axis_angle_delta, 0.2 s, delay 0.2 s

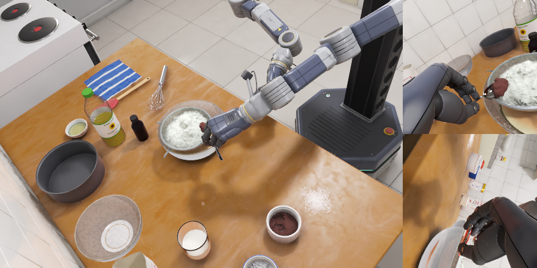R 624 17 98, 85 -33 -41, 37 93 2, 22, tips 15 26 125, 21 64 125, 4 61 126, -12 57 122, -28 59 109. L 819 58 140, 30 -31 -90, -89 24 -38, 2, tips 16 -37 125, 24 -55 126, 6 -55 126, -10 -41 60, -22 -40 55. Camera 1116 610 928, -28 -58 -77, -77 61 -18

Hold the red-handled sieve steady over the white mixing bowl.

right position: 0.0 0.0 0.0; gripper: 0.7; thumb: 0.0 0.5 -0.1; index: 0.0 -0.1 0.0; middle: 0.0 -0.2 -0.1; ring: 0.0 0.0 0.0; little: 0.0 0.0 0.0
left position: 0.7 -6.2 1.5; rotation: 0.48 -0.78 -0.40 11.0; gripper: 0.0; thumb: 0.1 -0.6 -0.2; index: 0.0 0.4 -0.1; middle: 0.0 0.2 -0.1; ring: 0.0 0.0 0.0; little: 0.0 0.0 0.0
